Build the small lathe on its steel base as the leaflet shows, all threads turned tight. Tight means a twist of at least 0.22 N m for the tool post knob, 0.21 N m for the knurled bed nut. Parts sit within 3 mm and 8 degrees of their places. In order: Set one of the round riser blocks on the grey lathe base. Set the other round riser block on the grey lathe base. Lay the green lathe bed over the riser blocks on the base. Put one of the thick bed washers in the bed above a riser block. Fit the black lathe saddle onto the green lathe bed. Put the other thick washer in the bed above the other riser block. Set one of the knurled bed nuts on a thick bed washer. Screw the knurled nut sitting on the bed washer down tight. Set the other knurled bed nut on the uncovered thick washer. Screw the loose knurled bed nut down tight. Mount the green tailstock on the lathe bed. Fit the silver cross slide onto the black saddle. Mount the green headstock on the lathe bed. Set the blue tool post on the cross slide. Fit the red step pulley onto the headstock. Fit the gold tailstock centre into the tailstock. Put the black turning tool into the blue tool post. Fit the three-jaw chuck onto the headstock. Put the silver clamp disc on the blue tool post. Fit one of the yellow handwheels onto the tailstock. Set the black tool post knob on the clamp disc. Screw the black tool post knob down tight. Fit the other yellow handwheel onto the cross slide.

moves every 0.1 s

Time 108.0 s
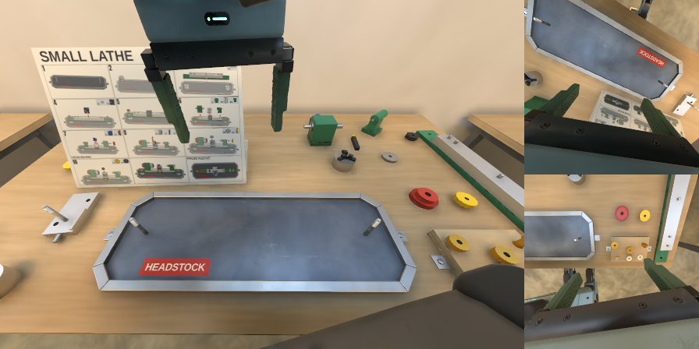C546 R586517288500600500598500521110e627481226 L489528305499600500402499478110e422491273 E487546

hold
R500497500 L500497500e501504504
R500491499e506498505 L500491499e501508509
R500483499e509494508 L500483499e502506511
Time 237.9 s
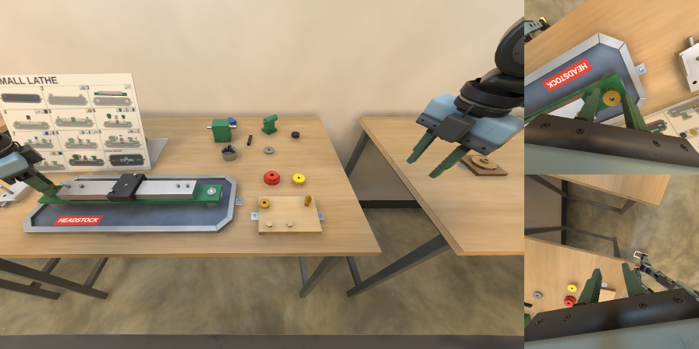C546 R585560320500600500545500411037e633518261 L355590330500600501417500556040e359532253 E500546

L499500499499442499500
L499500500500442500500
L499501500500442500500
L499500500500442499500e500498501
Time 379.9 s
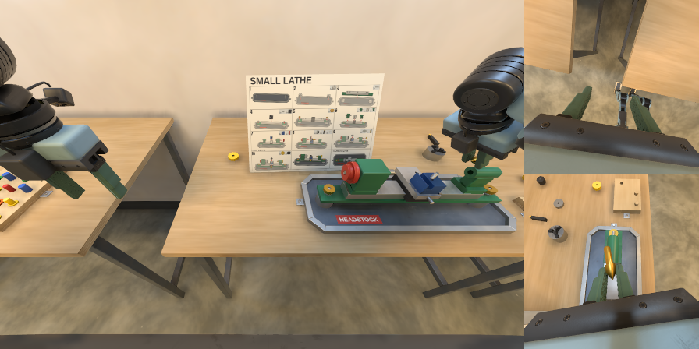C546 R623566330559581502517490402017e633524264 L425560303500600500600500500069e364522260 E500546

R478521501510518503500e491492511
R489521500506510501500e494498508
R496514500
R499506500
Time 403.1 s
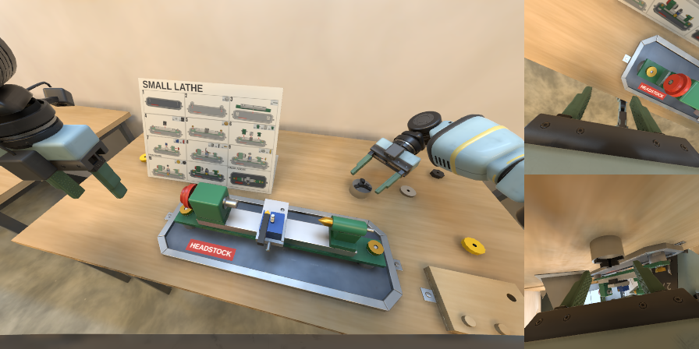C546 R575595338429557458551499414074e614548285 L425560303500600500600500500069e364522260 E500546

R500526500
R500521500
R500513500
R500505501
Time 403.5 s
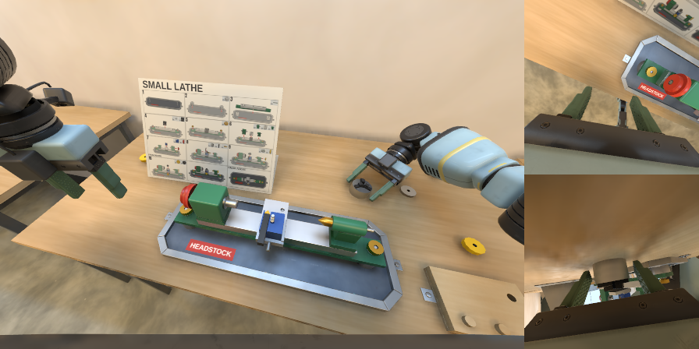C546 R575603338429557458551500414074e611552286 L425560303500600500600500500069e364522260 E500546

R500501501
hold
hold
R500500499501500500460
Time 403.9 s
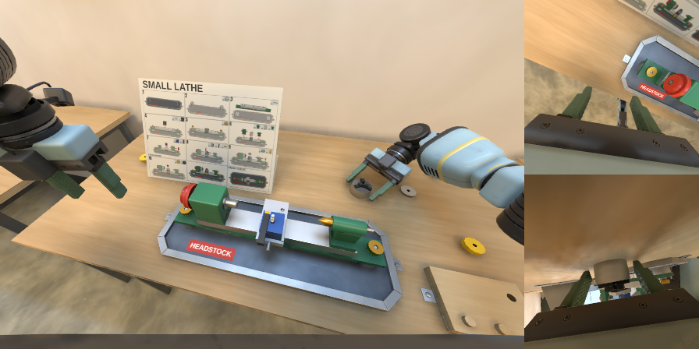C546 R575603338429557458551500414073e611552286 L425560303500600500600500500069e364522260 E500546

R500500499501500500460
R500500500500500500460
R500500500499500500460
R500500500500500500490
R500500500500500500490
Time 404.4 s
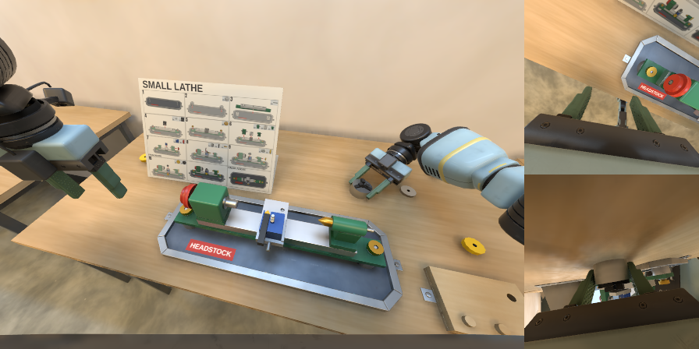C546 R575603338429557459551500414054e612552286 L425560303500600500600500500069e364522260 E500546

R500500500500500500490
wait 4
R500490500
R498480499501500500500
R490469496507496503500e515482491
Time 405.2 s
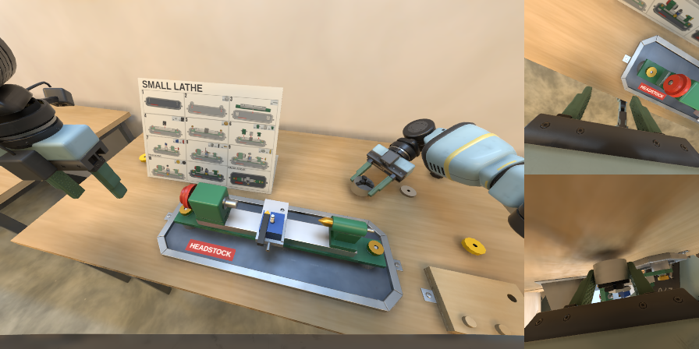C546 R574598338430558459551501414054e613551285 L425560303500600500600500500069e364522260 E500546

R482465492514492505500
R473467488521488507500
R467473486526486508500
R464478485528484507500
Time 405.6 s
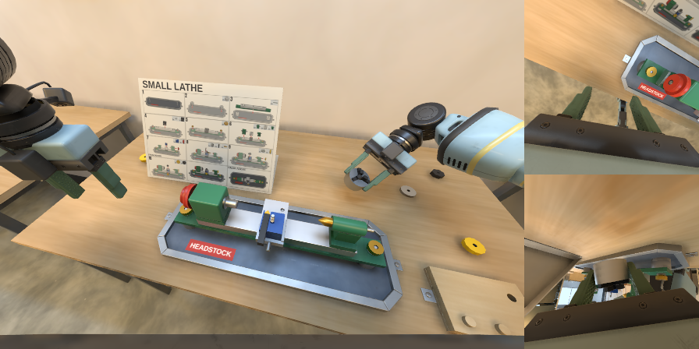C546 R562586333431564466564533430054e622544279 L425560303500600500600500500069e364522260 E500546

R464480485528483507500
R464482485527482507500e506494494
R464484485527482506500e504494496
R464484486528482505500e502496498
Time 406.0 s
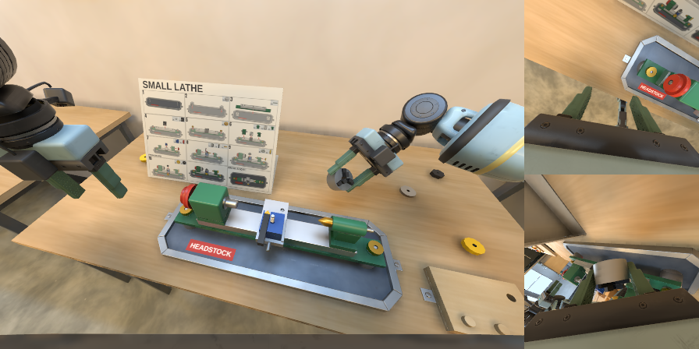C546 R546579327433570476574560469054e625542275 L425561304500600500600500500069e364522260 E500546

R465486486527481504500e499496502
R464486485526481503500
R464486485526481503500
R465484486527480502500
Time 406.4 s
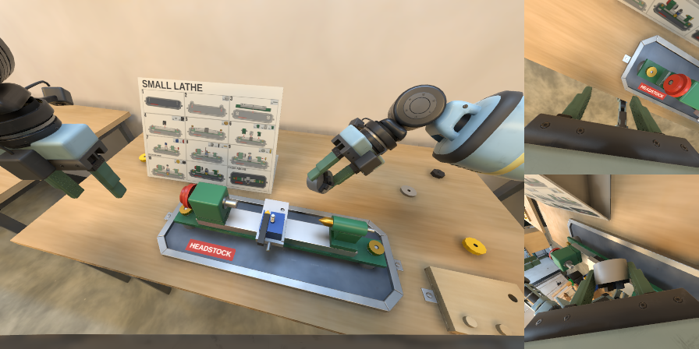C546 R531573321436575486573566516054e624540277 L425560303500600500600500500069e364522260 E500546

R465486485526480501500
R464486485526480501500
R464486485525479500500e485490514
R465486485525479499500e481487516
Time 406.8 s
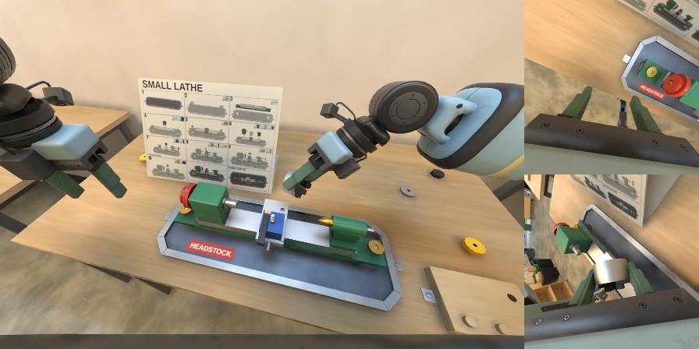C546 R515568315439579496561551561054e618538282 L425560303500600500600500500069e364522260 E500546

R464487485525479498500e479487517
R465489485525479497500
R465488486525479497500
R467491486523480496500
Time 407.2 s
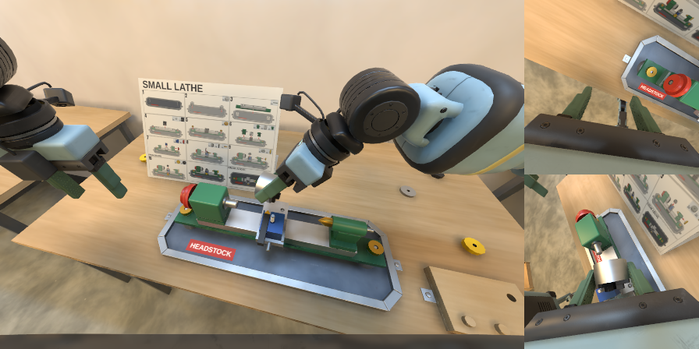C546 R502564310442581506542524588054e608533290 L425561303500600500600500500069e364522260 E500546

R470495488520482496500
R479501491515487497500
R488506495509492498500
R496505498504496499500
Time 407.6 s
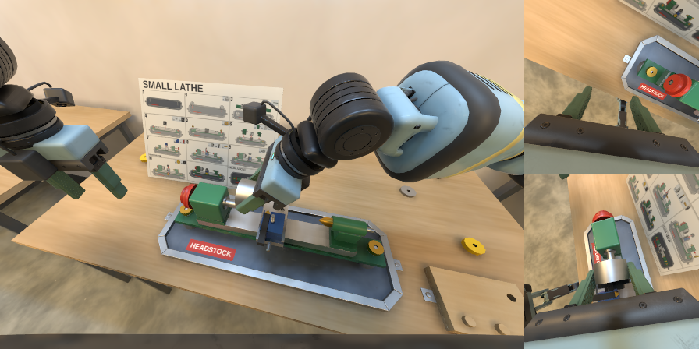C546 R492565306444582513523500597054e599530295 L425561303500600500600500500069e364522260 E500546

R499502499
R500500500
hold
hold
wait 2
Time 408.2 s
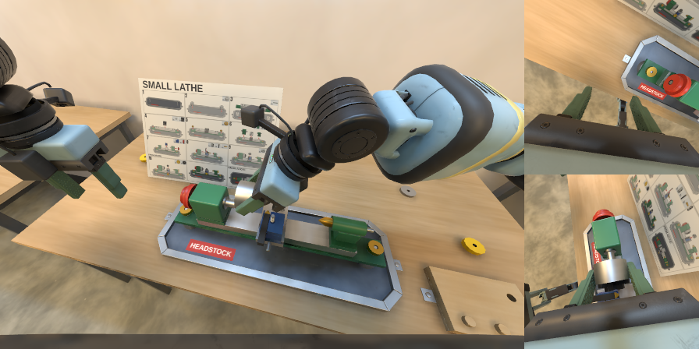C546 R492566306444582513522500598054e599531295 L425561303500600500600500500069e364522260 E500546

R501506500e503501499
R501514500e503504499
R501519500
R500519500
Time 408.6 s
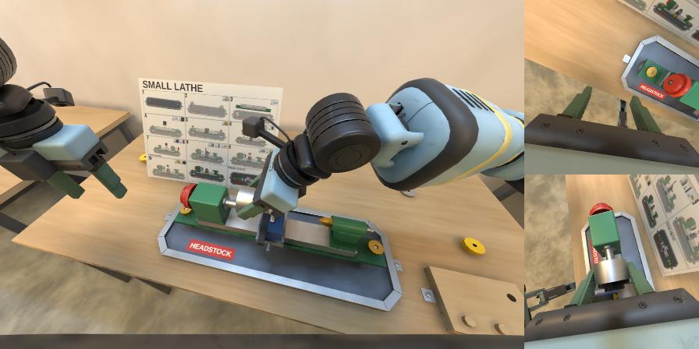C546 R492571306444582513522500597054e599532295 L425560303500600500600500500069e364522260 E500546

R496514500
R493507501
R492502502
R493500502
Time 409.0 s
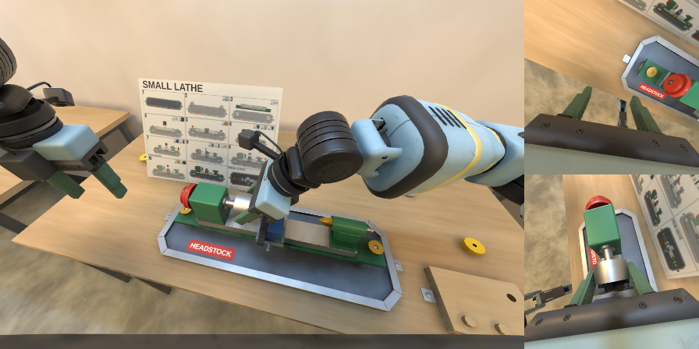C546 R489575307444582513522500598054e597535296 L425560303500600500600500500069e364522260 E500546

R496499501
R498499500
hold
hold
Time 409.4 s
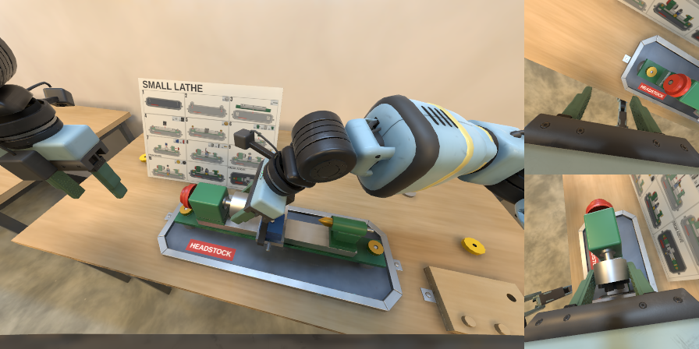C546 R488575307444582513522500598054e596535297 L425560303500600500600500500069e364522260 E500546

R496499501
R491499502
R489499502
R491499502
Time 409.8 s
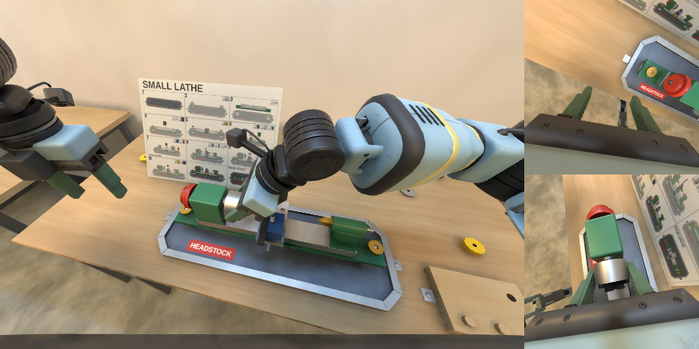C546 R484575308444582513522500598054e593535298 L425561303500600500600500500069e364522260 E500546

R494499501
R496499501
hold
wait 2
R499499500
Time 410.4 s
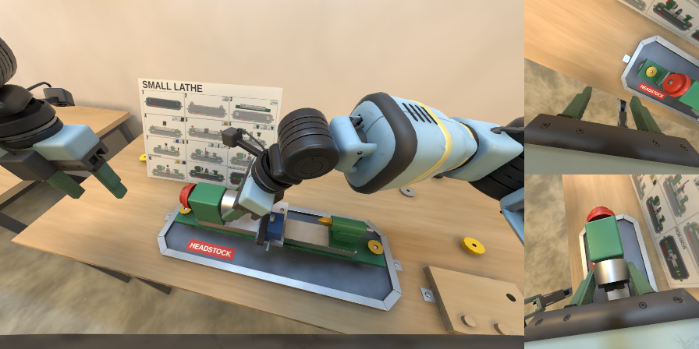C546 R483575308445583513522500598054e591535299 L425560304500600500600500500069e364522260 E500546

R499500500500500501515
hold
hold
hold
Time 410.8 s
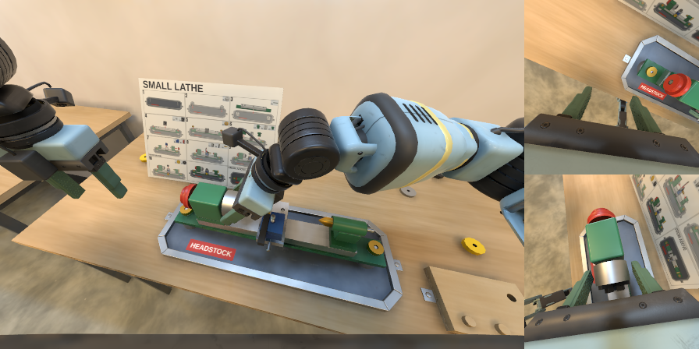C546 R483575308444582513522500598069e591535299 L425561304500600500600500500069e364522260 E500546

R501499500
R501490499
R501480499
R501476500
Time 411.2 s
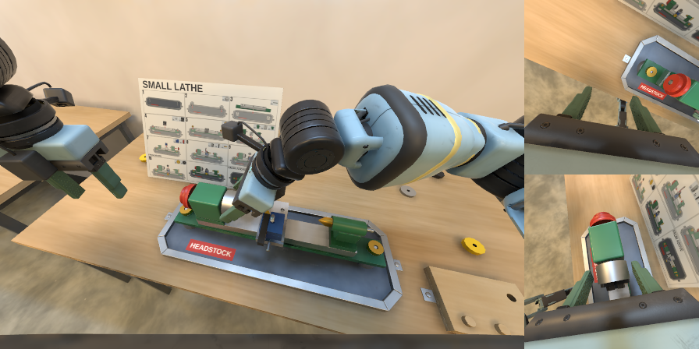C546 R484571308444582513522500598069e591533298 L425561303500600500600500500069e364522260 E500546

R503478501500499499500e502483498
R517486504502496497500e513487494
R533494509504493495491
R546503512504491493500
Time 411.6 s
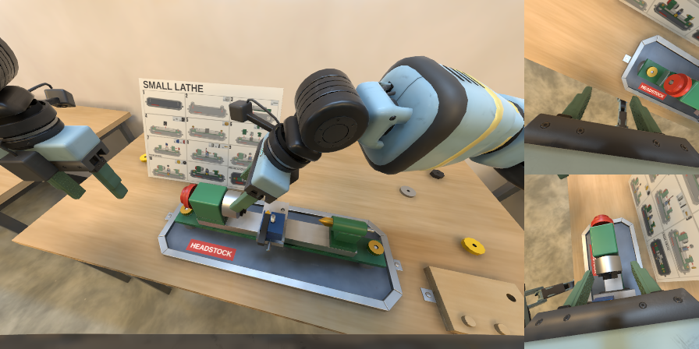C546 R491565310447584512517497599060e597529296 L425561303500600500600500500069e364522260 E500546

R553506513505489492500
R556511514505488491500
R556511514505488491500e534503478
R555511514505488491500e530502478
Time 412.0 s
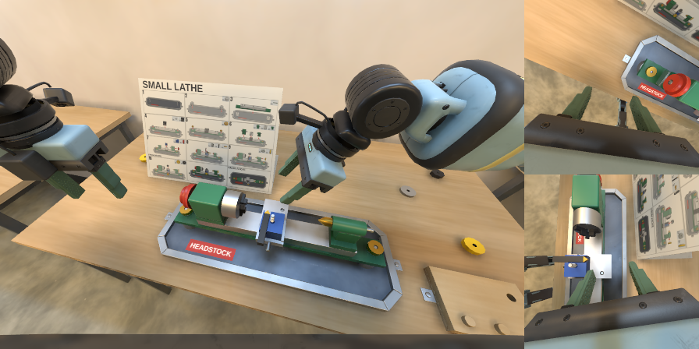C546 R514569315456589510499489599060e612531287 L425560303500600500600500500069e364522260 E500546

R555511514504488491500e528504478
R556511514504488491500e525504478
R555511515504488491500e522504479
R555511515503487491500e521504479
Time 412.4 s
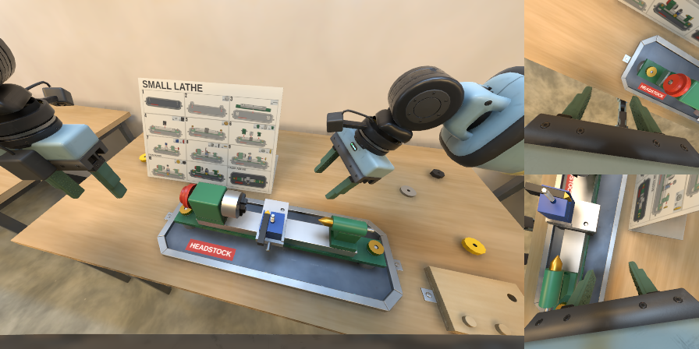C546 R538573321466594508480484597060e623533278 L425560303500600500600500500069e364522260 E500546

R555512514503487492500e518504480
R556511514503487492500e516504481
R556511514502487491500e513501483
R555511514502487491500
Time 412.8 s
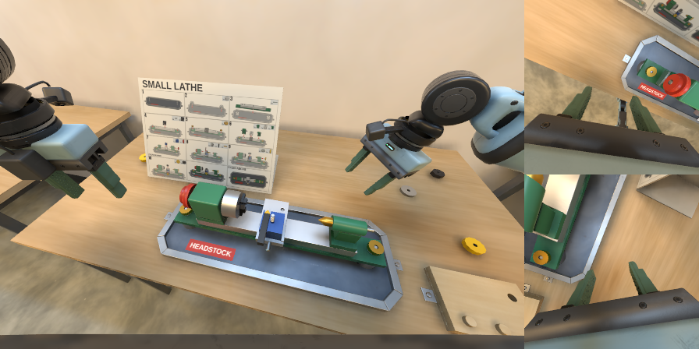C546 R562578327476597505460485590060e630534270 L425560304500600500600500500069e364522260 E500546

R555510515502487492500
R556512514501487492500
R556510515501487492500
R556512515501486491500
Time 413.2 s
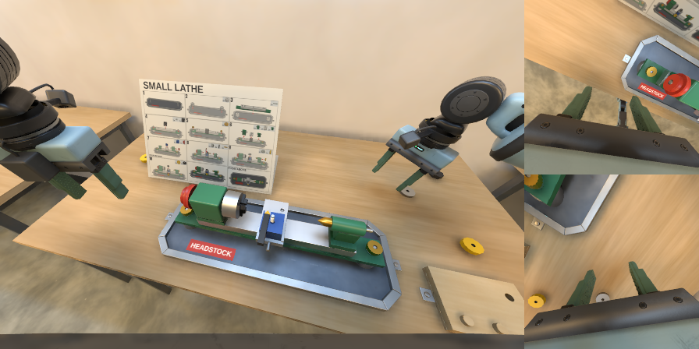C546 R586583333486599503441490580060e633536265 L425561304500600500600500500069e364522260 E500546

R554513514501487492500
R553515514500487492500e502500497
R549516513500488493500e500500501
R536517510500491495500e499503502
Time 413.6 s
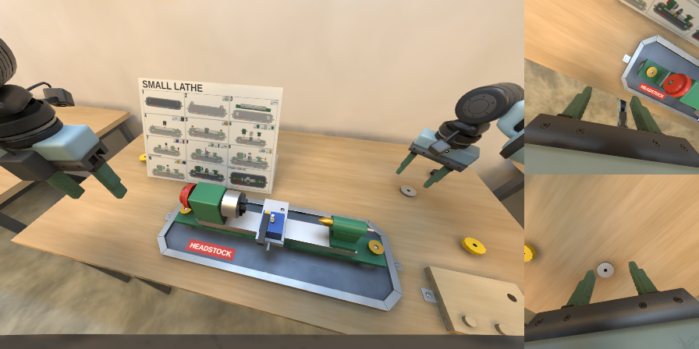C546 R609589338497600500426497568060e634536264 L425560303500600500600500500069e364522260 E500546

R521517506500495497500
R509513503500498498500
R502506501
hold
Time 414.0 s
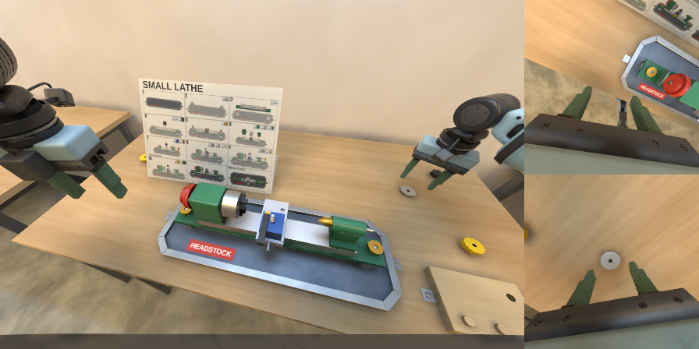C546 R615594340500600500423500564060e633538264 L425561304500600500600500500069e364522260 E500546

hold
R500500500
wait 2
R500507498
R500514497
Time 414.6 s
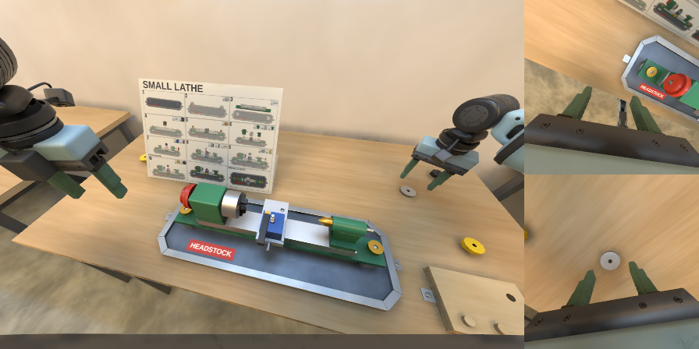C546 R615595339500600500423500564060e633539264 L425561304500600500600500500069e364522260 E500546

R500521498
R500523499
R500520500
R500513500
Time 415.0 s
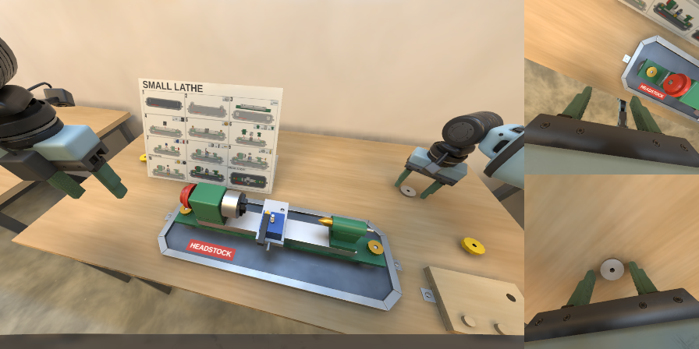C546 R615604339500600500423500564060e633542264 L425561304500600500600500500069e364522260 E500546

R500506500
hold
R500501500500500500460
R500501500500500500460
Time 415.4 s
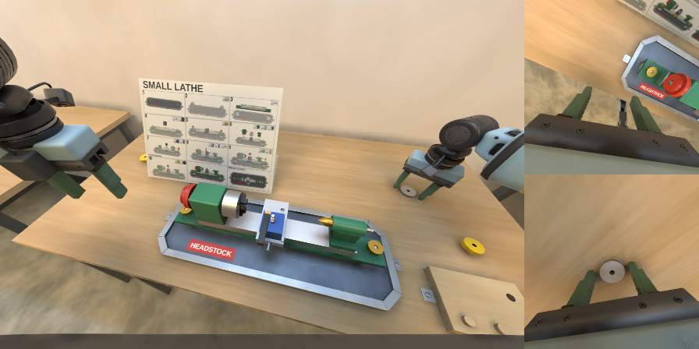C546 R615606338500600500423500564052e633542264 L425561304500600500600500500069e364522260 E500546

R500501500500500500460
R499501501500500500460
R499501501500500500490
R499501500500500500490
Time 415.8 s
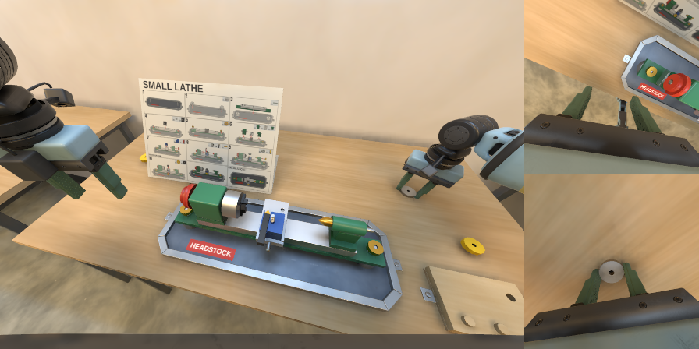C546 R615606339500600500423501564041e633542264 L425561304500600500600500500069e364522260 E500546

R500501500500500500490
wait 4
R500492500
R499484499
R491479497501499500500
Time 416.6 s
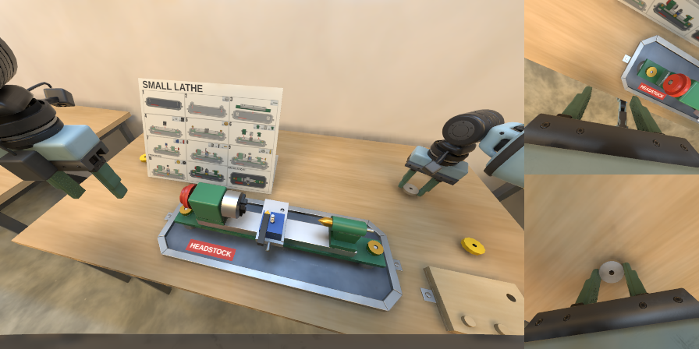C546 R614601338500600500423500564041e633541264 L425561304500600500600500500069e364522260 E500546

R482478493500498500500
R469478488500497500500e501490499
R459478484500497501500
R454480481500497500500
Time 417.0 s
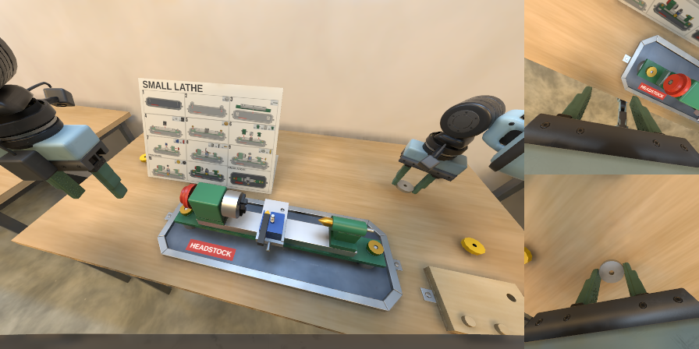C546 R600592333500600501421500561041e634538263 L425561304500600500600500500069e364522260 E500546

R452481481499496500500
R451482481499496500500
R451482481499496501500e492492512
R452483481500496500500e489489515
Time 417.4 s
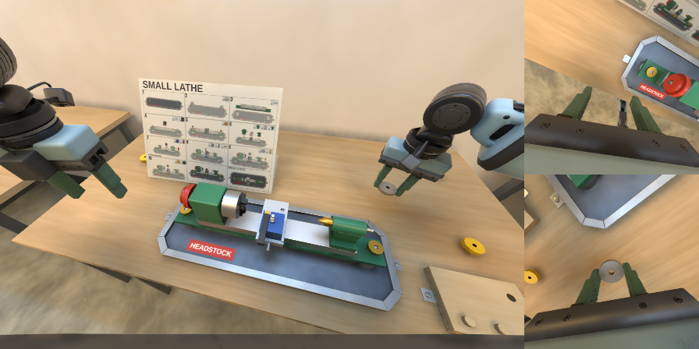C546 R582585326500600500418500557041e632535267 L425561304500600500600500500069e364522260 E500546

R451483481500496500500
R451483481499496500500
R452483481499496501500
R452483482500496501500
